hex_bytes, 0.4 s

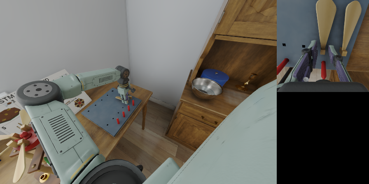R -96 539 488, 1 100 -1, 44 0 90, 28. Base. Head -35 43. Camera 597, 0 68 73, 100 0 0

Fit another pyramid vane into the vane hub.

800800800800800800EC4800800800800800
